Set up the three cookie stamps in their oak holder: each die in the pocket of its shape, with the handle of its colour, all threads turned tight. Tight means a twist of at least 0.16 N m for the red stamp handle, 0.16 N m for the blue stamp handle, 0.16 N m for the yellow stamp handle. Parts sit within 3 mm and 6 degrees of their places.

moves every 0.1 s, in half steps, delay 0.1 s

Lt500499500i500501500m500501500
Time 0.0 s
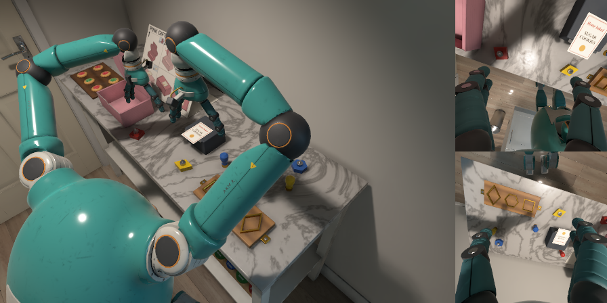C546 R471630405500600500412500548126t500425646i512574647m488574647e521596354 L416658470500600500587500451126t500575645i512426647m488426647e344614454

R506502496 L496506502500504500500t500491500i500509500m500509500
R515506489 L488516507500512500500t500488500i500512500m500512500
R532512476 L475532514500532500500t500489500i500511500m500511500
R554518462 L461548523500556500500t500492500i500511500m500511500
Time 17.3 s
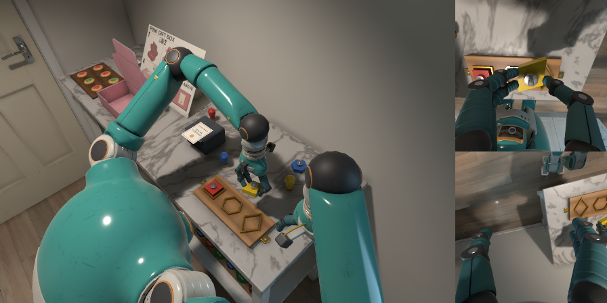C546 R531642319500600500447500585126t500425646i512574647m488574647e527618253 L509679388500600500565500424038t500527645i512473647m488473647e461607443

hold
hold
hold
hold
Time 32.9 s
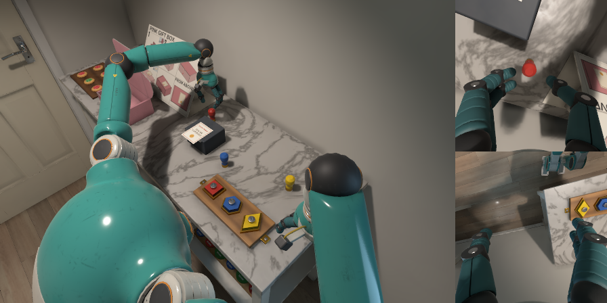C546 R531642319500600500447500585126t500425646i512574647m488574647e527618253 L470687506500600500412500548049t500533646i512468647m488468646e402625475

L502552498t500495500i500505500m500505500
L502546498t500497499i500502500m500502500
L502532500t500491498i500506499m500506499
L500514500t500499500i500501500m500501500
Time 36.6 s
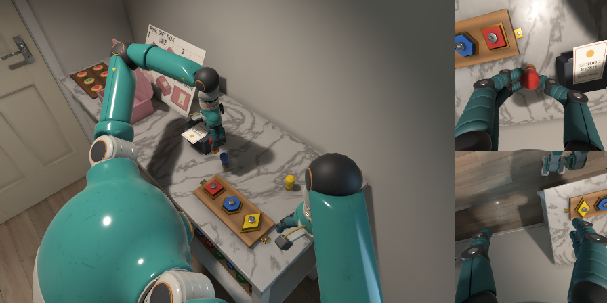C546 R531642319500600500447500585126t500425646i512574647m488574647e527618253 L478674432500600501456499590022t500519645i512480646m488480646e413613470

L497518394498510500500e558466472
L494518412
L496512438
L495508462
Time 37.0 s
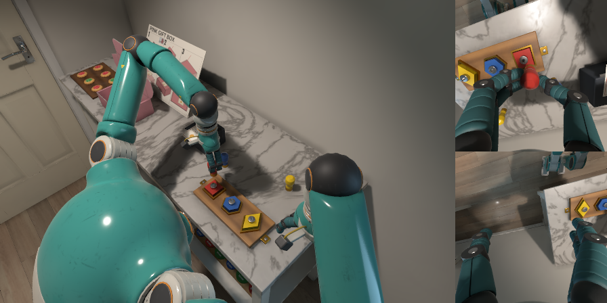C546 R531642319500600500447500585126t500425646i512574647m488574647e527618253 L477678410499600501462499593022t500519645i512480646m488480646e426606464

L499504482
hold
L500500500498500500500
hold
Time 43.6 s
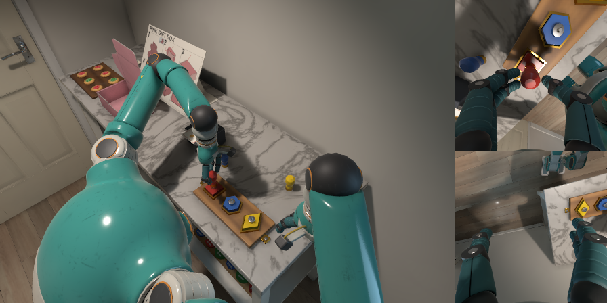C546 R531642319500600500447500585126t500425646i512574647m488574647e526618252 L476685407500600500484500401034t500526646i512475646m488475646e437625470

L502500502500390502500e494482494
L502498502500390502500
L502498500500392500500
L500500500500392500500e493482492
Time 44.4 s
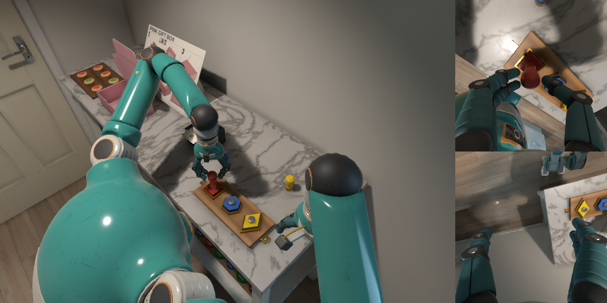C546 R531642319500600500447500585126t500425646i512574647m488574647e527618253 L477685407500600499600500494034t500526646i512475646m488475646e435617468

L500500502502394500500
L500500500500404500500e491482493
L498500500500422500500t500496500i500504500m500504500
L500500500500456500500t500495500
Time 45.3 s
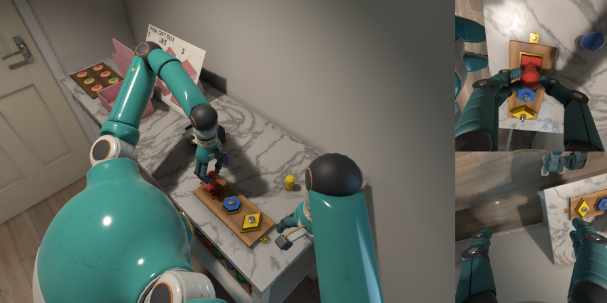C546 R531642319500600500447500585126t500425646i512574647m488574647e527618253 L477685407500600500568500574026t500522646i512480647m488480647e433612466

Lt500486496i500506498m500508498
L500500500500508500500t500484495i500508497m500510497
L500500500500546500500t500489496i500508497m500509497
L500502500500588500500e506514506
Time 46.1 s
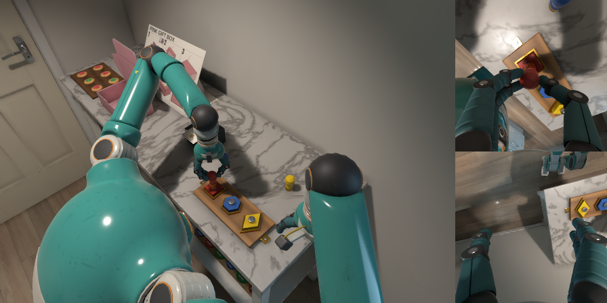C546 R531642319500600500447500585126t500425646i512574647m488574647e527618253 L477685407500600500600500496022t500520645i512480646m488480646e434616468

L498502500498608498500
L498502500498610500500t500485494e504518506
L498502500500610500500
L498502498500610498500
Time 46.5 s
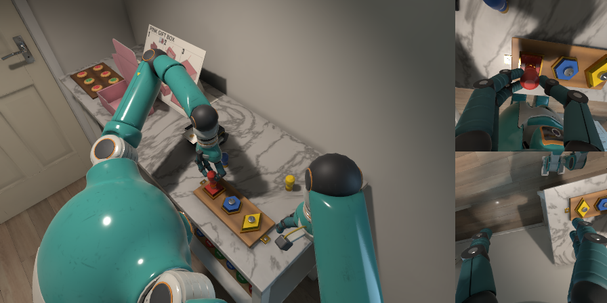C546 R531642319500600500447500585126t500425646i512574647m488574647e527618252 L477685407500600499565499424022t500519645i512481646m488481646e435620469

L498502500500610498500e506516504
L498502500500608500500
L500502500500608500500
L500502502500610498500e504520506
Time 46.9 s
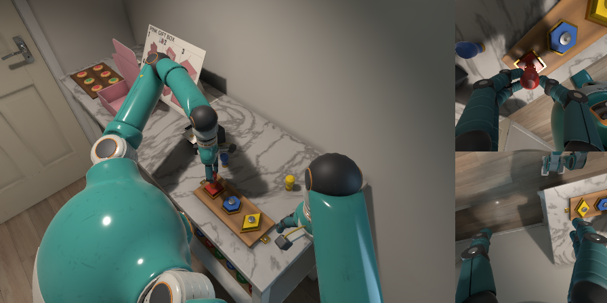C546 R531642319500600500447500585126t500425646i512574647m488574647e526618253 L476685406500600500488500401022t500519645i512480646m488481646e437624470

L500502502500610498500
L498502502500608500500e504516504
L500502502498608500500
L500500502498610500500e504518504
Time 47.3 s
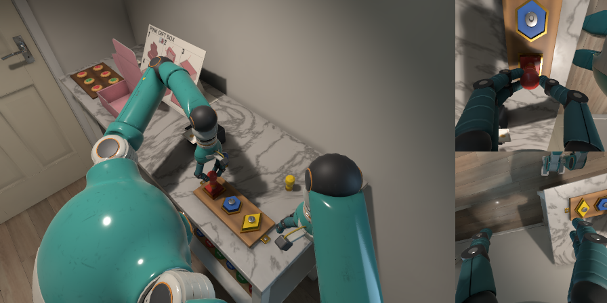C546 R531642319500600500447500585126t500425646i512574647m488574647e527618253 L476685407500600500418500442022t500519645i512480646m488481646e438628471

L500500502500610498500
L500502500500606498500
L500502500500594500500e508516501
L502500500500578500500
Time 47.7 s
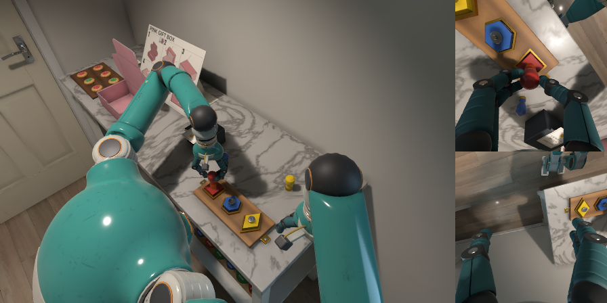C546 R531642319500600500447500585126t500425646i512574647m488574647e527618253 L476685407500600500402500519022t500519645i512480646m488481646e439632472

L500502500500546500500
L500502500
L500500500500502500500
hold
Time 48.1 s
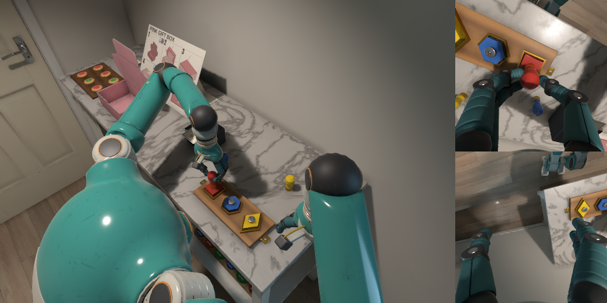C546 R531642319500600500447500585126t500425646i512574647m488574647e526618252 L476685407500600500411500546022t500519645i512480646m488481646e440634472

Lt500489496i500508497m500509497
Lt500496499i500503499m500503499
L500498500t500501500i500499500m500499500
Lt500502500i500498500m500498500
L500498500500492500500t500503500i500497500m500497500
L500498498500454500500t500503500i500497500m500497500e494484498
L500498498500414500500t500503500
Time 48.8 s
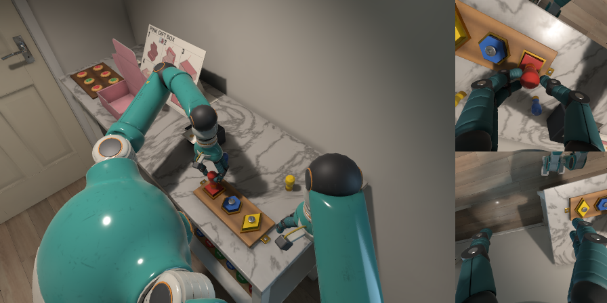C546 R531642319500600500447500585126t500425646i512574647m488574647e526618252 L476685407500600500408500539028t500523645i512477646m488478646e440634472

L500498500500396500500t500503500m500498500
L502500500500392502500i500499500e494478496
L500502500500390502500
L500500498500390500500m500499500
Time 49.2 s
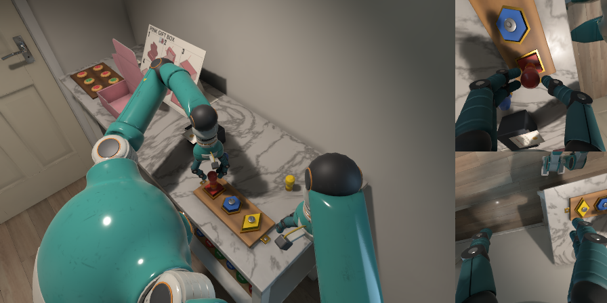C546 R531641319500600500447500585126t500425646i512574647m488574647e527618253 L476685407500600500407500463034t500526645i512476646m488475646e439629471

L500500498500390500500i500499500
L502500500500392502500e494480494
L502500500500392502500
L500500500500390500500
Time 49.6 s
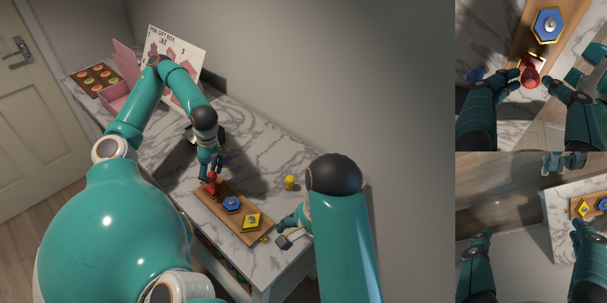C546 R531642319500600500447500585126t500425646i512574647m488574647e527618253 L476685407500600499465499406035t500526645i512475646m488475646e437626471

L500500500502390500500e494478494
L500500500502392502500
L502500500500392500500
L502502502500390500500e492482495
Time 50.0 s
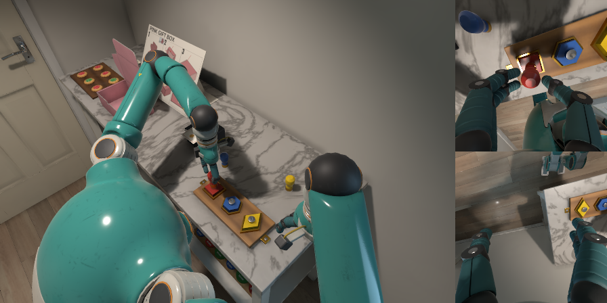C546 R531642319500600500447500585126t500425646i512574647m488574647e526618252 L476685406500600500545500411035t500526645i512475646m488475646e436621469

L500500502500390502500
L500500500500392502500
L500500500500392500500e493482492
L500500502500392500500
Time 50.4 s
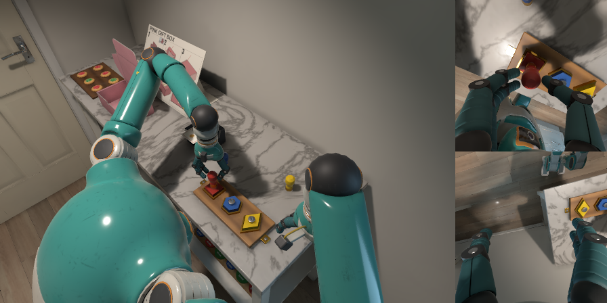C546 R531642319500600500447500585126t500425646i512574647m488574647e526618252 L477685407500600499596500473035t500526645i512475646m488475646e435618468

L500500502500390502500
L500500500500392502500e495480490
L500500500502406500500
L500500500502424500500t500496500i500503500m500504500
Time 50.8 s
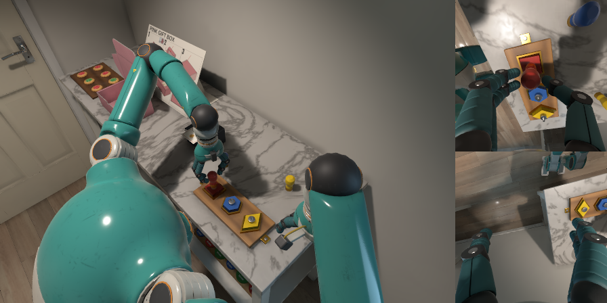C546 R531642319500600500447500585126t500425646i512574647m488574647e526618252 L477685407500600499586500551035t500526645i512475646m488475646e433614467

L500500500500454500500t500495500i500504500
Lt500495500m500504500
Lt500495500i500504500m500504500
Lt500501500i500504500m500504500
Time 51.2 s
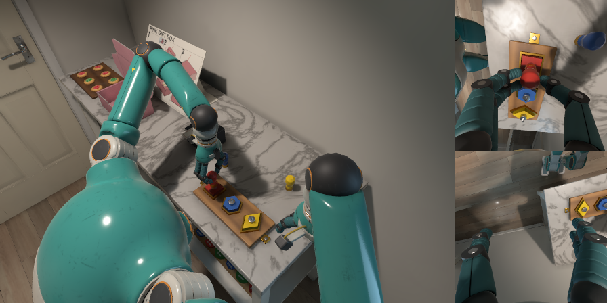C546 R531642319500600500447500585126t500425646i512574647m488574647e526618252 L477685407501600500568500573027t500522646i512478646m488478646e433612466

Lt500501500i500504500m500499500
Lt500495499i500501500m500501500
Lt500488496i500504498m500506498
Lt500486495i500506497m500509497
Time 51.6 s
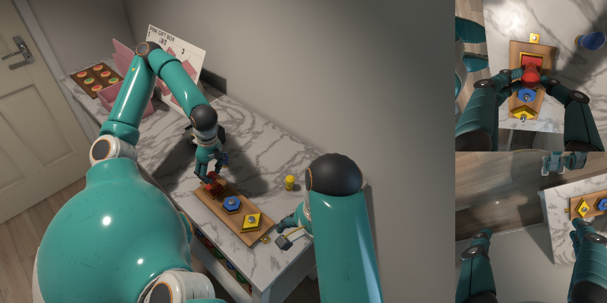C546 R531642319500600500447500585126t500425646i512574647m488574647e526618252 L477685407501600500568500573025t500521646i512480647m488479647e433612466

Li500508498
L500500500500508500500t500489496m500509497
L500502500500546500500
L500502500500586500500i500509497m500509497e504512506
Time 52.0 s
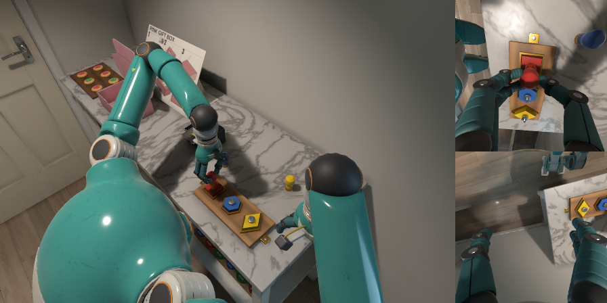C546 R531642319500600500447500585126t500425646i512574647m488574647e526618252 L477685407500600500573500568023t500519645i512480646m488480646e433612466

L500502500500604500500t500488496
L500502498500610500500t500486495i500510497m500511497
L500502498500610500500t500485495e505514508
L498502500498610500500t500484494i500511496m500512496
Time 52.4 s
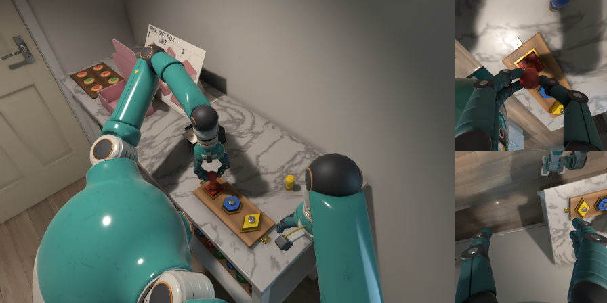C546 R531642319500600500447500585126t500425646i512574647m488574647e526618252 L477685407500600500600500496022t500519645i512480646m488480646e435616468

L498502500500608500500
L498502498500608498500e504514506
L498502498500610498500
L498502500500610500500
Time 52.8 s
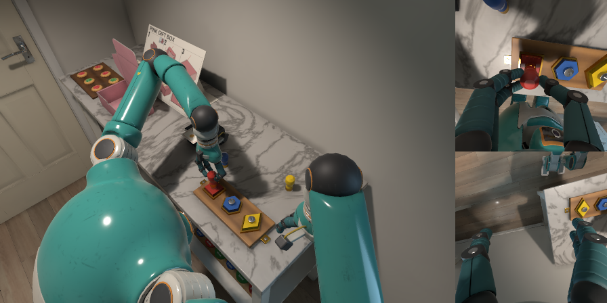C546 R531642319500600500447500585126t500425646i512574647m488574647e527618253 L477685407500600500565500424022t500519645i512481646m488480646e436619469

L498502500500610500500e506518506
L498502500498610500500
L498502500498608498500
L498502502500608498500e500514506
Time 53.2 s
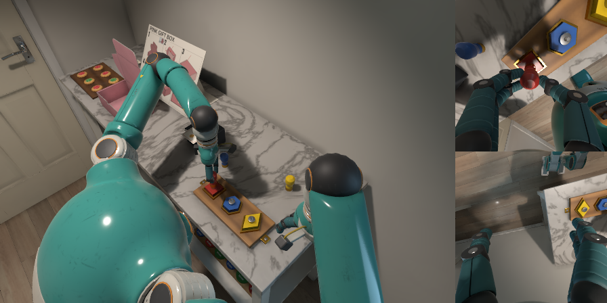C546 R531642319500600500447500585126t500425646i512574647m488574647e527618253 L476685406500600499487499401022t500519645i512481646m488480646e437624470

L500502502500610500500
L500502500500610500500
L500502502500608500500e506520506
L500502502500608498500
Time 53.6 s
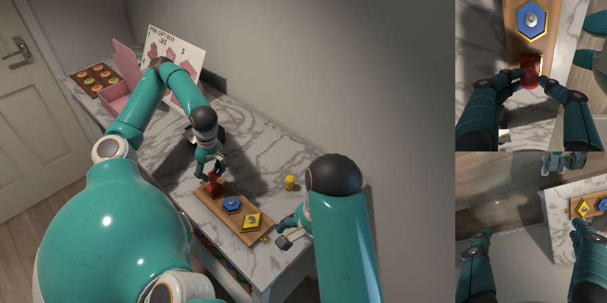C546 R531642319500600500447500585126t500425646i512574647m488574647e527618253 L476686407500600500418500442022t500519645i512481646m488481646e438628471

L500502502498610498500e502518504
L500502502498608500500
L500502502500594500500
L500502500500578500500e506514502
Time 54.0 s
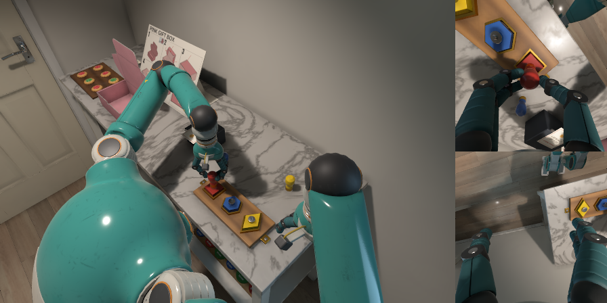C546 R531642319500600500447500585126t500425646i512574647m488574647e526618252 L476686407500600499402500519022t500519645i512481646m488481646e439632472

L500502500500546500500
hold
L500502500500502500500
hold
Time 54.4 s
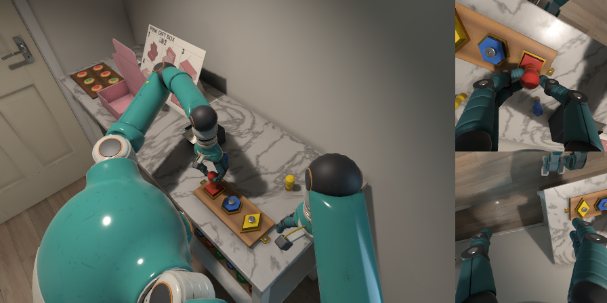C546 R531642319500600500447500585126t500425646i512574647m488574647e526618252 L476686407500600499411500546022t500519645i512481646m488481646e440634472

hold
L500500500t500488496i500508498m500509498
Lt500496499i500503499m500503499
L500498500t500501500i500499500m500499500
L500498500500492500500t500502500i500498500m500498500
L500498498500454500500t500503500i500497500m500497500
L500498498500412500500t500503500i500497500m500497500e494480496
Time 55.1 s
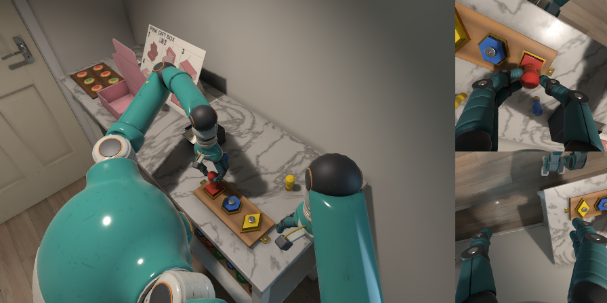C546 R531642319500600500447500585126t500425646i512574647m488574647e526618252 L476685407500600499410500544026t500521646i512479646m488479646e440634472

L500500500500394502500i500498500
L500500500500392502500t500503500i500498500
L502500500500390502500m500499500e494478494
L502500498500390500500m500499500
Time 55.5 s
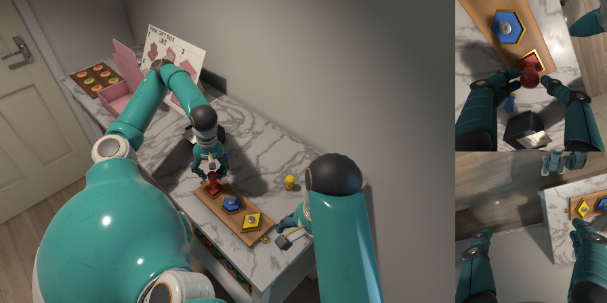C546 R531642319500600500447500585126t500425646i512574647m488574647e526618252 L476685407500600499404500473032t500525646i512476646m488476646e439630472

L500500498502392500500t500501500
L500500500500392502500e494480494
L502500500500390502500i500499500
L502500500500390500500
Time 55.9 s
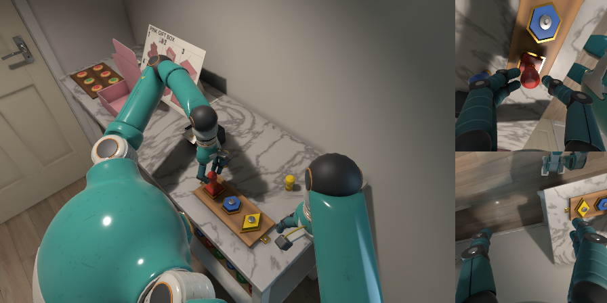C546 R531642319500600500447500585126t500425646i512574647m488574647e527618253 L476685407500600499455499411034t500526646i512475646m488475646e437625471

L500500500500392500500e494484494
L500500500502392502500
L500500500500390502500e495478490
L502500500500390500500
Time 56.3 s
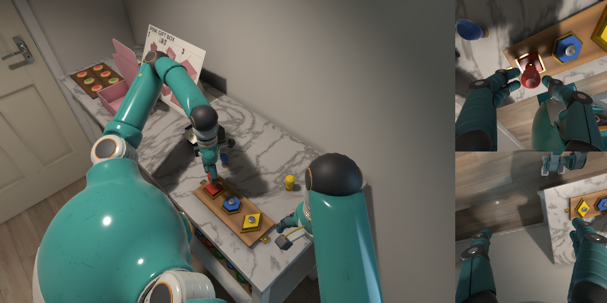C546 R531642319500600500447500585126t500425646i512574647m488574647e527618253 L476685407500600500536500407035t500526646i512474646m488475646e436622469

L500500502502392500500
L500502502500392502500e494484494
L500500502500392502500
L500500500500390500500
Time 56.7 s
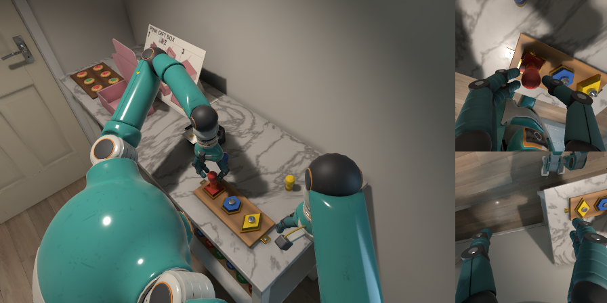C546 R531642319500600500447500585126t500425646i512574647m488574647e527618253 L477686407500600499593500463035t500526646i512474646m488475646e435618468

L500500500500390500500e493480490
L500500502500394502500
L500500502500406502500
L500500500500422500500t500496500i500504500m500504500
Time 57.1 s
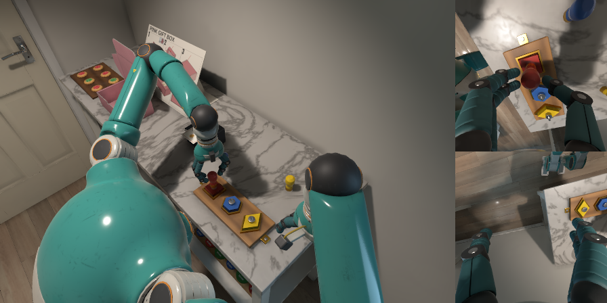C546 R531642319500600500447500585126t500425646i512574647m488574647e526618252 L477685407500600499594500534035t500526646i512474646m488475646e433614467

L500500500502454500500t500495500
Lt500495500i500504500m500504500
Lt500495500i500504500m500504500
Lt500499500i500504500m500504500
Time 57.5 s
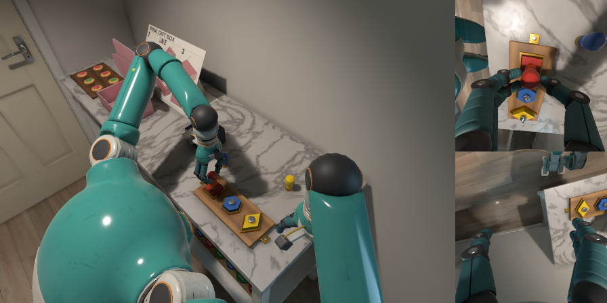C546 R531642319500600500447500585126t500425646i512574647m488574647e526618252 L477686407500600500568500573027t500522646i512478646m488478646e433613466

Li500504500m500499500
Lt500493498i500503499m500504499
Lt500480492i500512496m500514495
Lt500470485i500520491m500523491
Lt500476489i500517493m500519493
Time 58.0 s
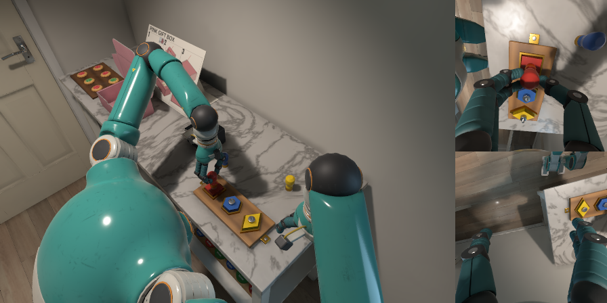C546 R531642319500600500447500585126t500425646i512574647m488574647e526618252 L477686407500600500568500573022t500519645i512481646m488480646e433613466

L500500500500508500500i500518493
L500502498498546500500m500520492e500504502
L500506498498586500500t500476489i500519493
L500506498500604498500t500474487i500520492m500522491
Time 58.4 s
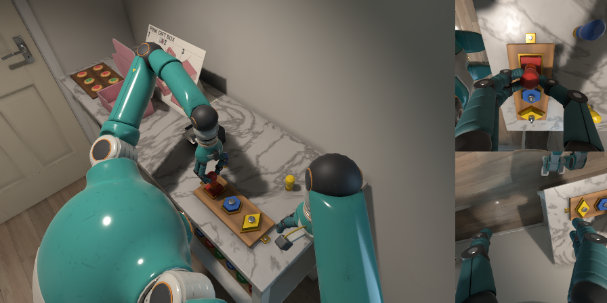C546 R531642319500600500447500585126t500425646i512574647m488574647e527618253 L477686407500600499584500555021t500519645i512481646m488480646e433613466

L500506498500610498500t500471485i500522491m500524490e508516505
L498504498500610500500t500469483i500524490m500526489
L498504498500610500500
L498506500500610500500e507520508
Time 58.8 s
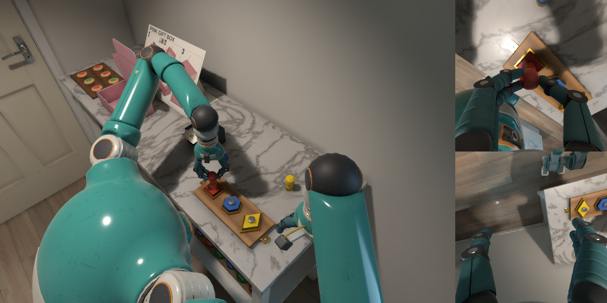C546 R531642319500600500447500585126t500425646i512574647m488574647e526618252 L477686407500600499597500476021t500518645i512481646m488481646e435617468

L498504500500610500500
L496504498500610500500
L496506500500610498500e504518506
L496504500498610498500
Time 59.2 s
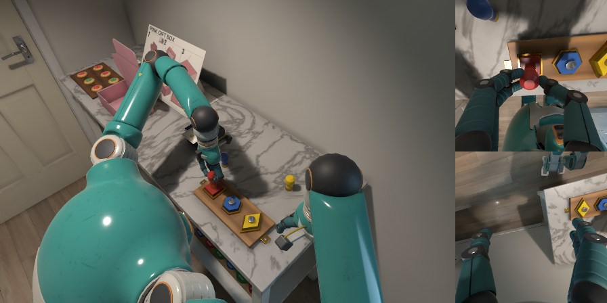C546 R531642319500600500447500585126t500425646i512574647m488574647e527618253 L477686406500600500548500412021t500518645i512481646m488481646e436621469

L498504500498610500500e502516506
L498504500500610500500
L498504500500610500500
L498504502500610500500e504518506
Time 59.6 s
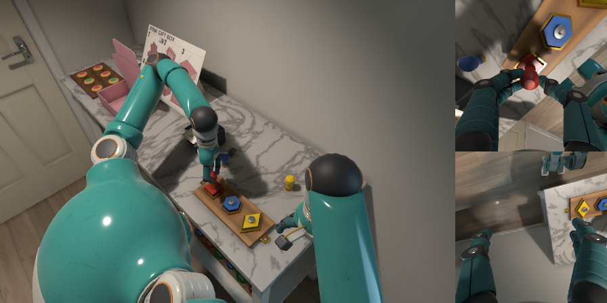C546 R531642319500600500447500585126t500425646i512574647m488574647e527618253 L476686406500600500468500405021t500518645i512481646m488481646e437624470

L498504502498610500500
L498504502498610500500
L498504502498610500500e502520506
L500504502500610500500
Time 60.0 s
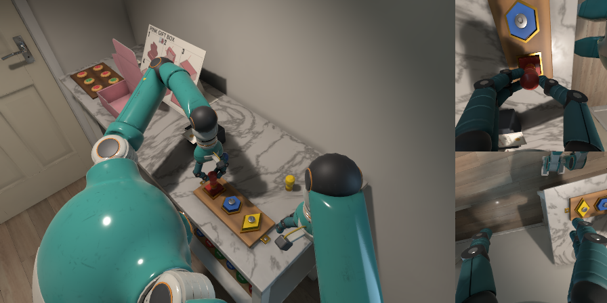C546 R531642319500600500447500585126t500425646i512574647m488574647e527618253 L476686407500600499408500460021t500518645i512481646m488481646e438629471

L500504502500608500500
L500504502500596500500e504516504
L500504502500580500500
L500504500498548500500
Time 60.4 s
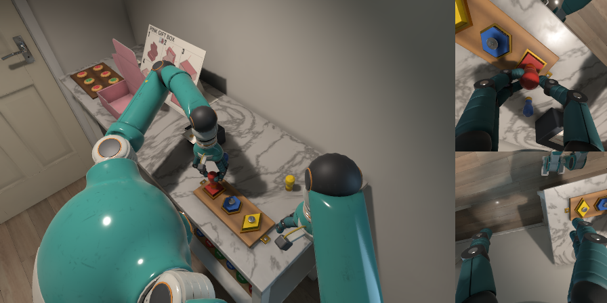C546 R531642319500600500447500585126t500425646i512574647m488574647e527618253 L476686407501600500406501533020t500518645i512481646m488482646e439632472

Li500526489m500523490
hold
Li500527488
Lt500476489i500521492m500517493
Lt500492497i500508498m500506498
Lt500501500i500499500m500499500
L498502496t500502500i500498500m500498500
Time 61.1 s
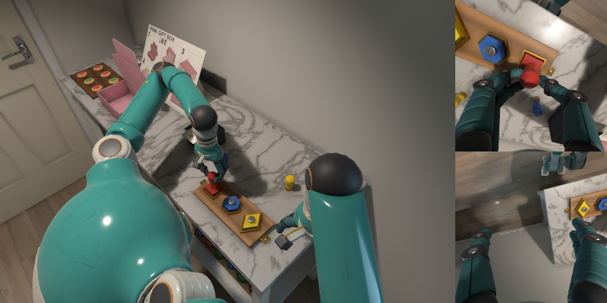C546 R531642319500600500447500585126t500425646i512574647m488574647e527618253 L476686407501600499411501545021t500519645i512479646m488483646e439633472

L498500498t500502500i500497500m500497500
Lt500503500i500496500m500496500
L500496500t500504500i500496500m500494500
L500486500t500512500i500491500m500486500
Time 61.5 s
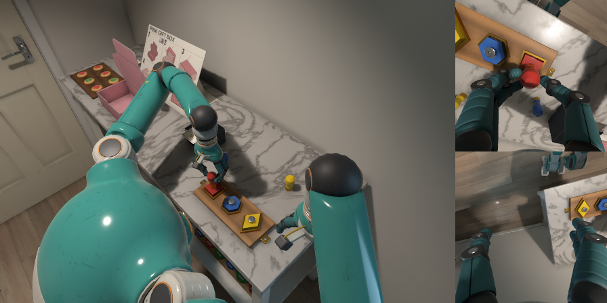C546 R531642319500600500447500585126t500425646i512574647m488574647e527618253 L476686407500600499411501546028t500522645i512476646m488479646e439633472

L500474500t500510500i500493500m500489500
L502466502502490500500
L502462506500474500500m500498500
L503466514500446500500e478472499
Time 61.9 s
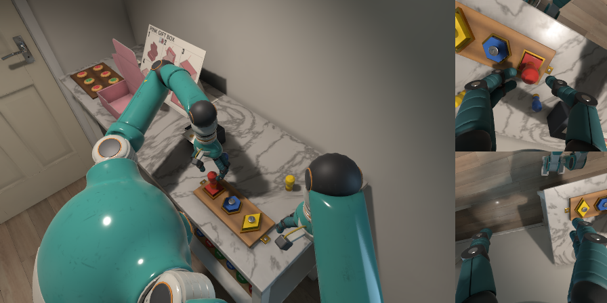C546 R531642319500600500447500585126t500425646i512574647m488574647e527618253 L476681407500600500410500543048t500533645i512468647m488468646e439631472

L503470522500422502500e472470500
L506476528500406502500e474478500
L508484532500398502500e472484502
L510492533500396500500e470488504
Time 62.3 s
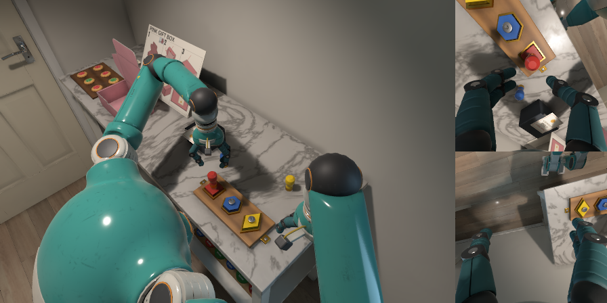C546 R531642319500600500447500585126t500425646i512574647m488574647e527618253 L477674411500600499400500490049t500534645i512468647m488467646e434625472

L510498533502396500500e472488504
L508502532502394502500e476490504
L508506530500394502500e478494503
L508510530500396500500e480498503
